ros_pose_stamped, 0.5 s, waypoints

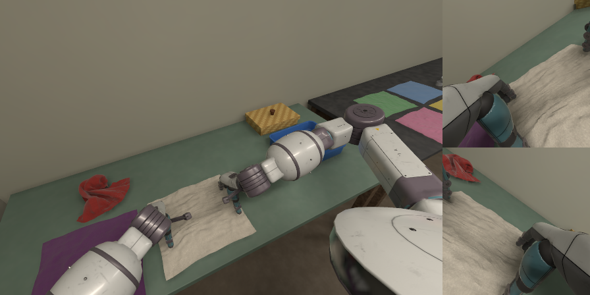R 677 -69 47, 3 -1 -100, 99 -14 3, 112, tips 21 -9 153, 30 124 155, 6 124 155. L 717 206 46, 1 0 -100, -99 13 -1, 112, tips 21 8 153, 30 -124 155, 6 -125 154. Base. Camera 241 233 773, 64 -41 -65, -57 -82 -5
right_pose: {position: {x: 0.6767, y: -0.0694, z: 0.0467}, orientation: {x: 0.755, y: 0.656, z: 0.008, w: 0.011}}
right_gripper: {position: 0.1123}
right_thumb: {thumb_x: 0.0209, thumb_y: -0.0087, thumb_z: 0.1533}
right_index: {index_x: 0.0302, index_y: 0.1244, index_z: 0.1549}
right_middle: {middle_x: 0.0058, middle_y: 0.1238, middle_z: 0.1548}
left_pose: {position: {x: 0.7168, y: 0.2060, z: 0.0464}, orientation: {x: -0.658, y: 0.753, z: -0.004, w: 0.005}}
left_gripper: {position: 0.1121}
left_thumb: {thumb_x: 0.0213, thumb_y: 0.0084, thumb_z: 0.1531}
left_index: {index_x: 0.0295, index_y: -0.1238, index_z: 0.1546}
left_middle: {middle_x: 0.0056, middle_y: -0.1245, middle_z: 0.1543}
base: {forward: 0.0000, left: 0.0000, turn_left: 0.000}

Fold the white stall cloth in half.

right_pose: {position: {x: 0.6824, y: -0.0699, z: 0.0229}, orientation: {x: 0.755, y: 0.656, z: 0.006, w: 0.008}}
right_gripper: {position: 0.1125}
right_thumb: {thumb_x: 0.0210, thumb_y: -0.0087, thumb_z: 0.1538}
right_middle: {middle_x: 0.0061, middle_y: 0.1235, middle_z: 0.1543}
left_pose: {position: {x: 0.7224, y: 0.2047, z: 0.0223}, orientation: {x: -0.658, y: 0.753, z: -0.001, w: 0.002}}
left_gripper: {position: 0.1126}
left_thumb: {thumb_x: 0.0214, thumb_y: 0.0085, thumb_z: 0.1531}
left_index: {index_x: 0.0294, index_y: -0.1239, index_z: 0.1546}
left_middle: {middle_x: 0.0055, middle_y: -0.1247, middle_z: 0.1539}
base: {forward: 0.0001, left: -0.0002, turn_left: 0.000}
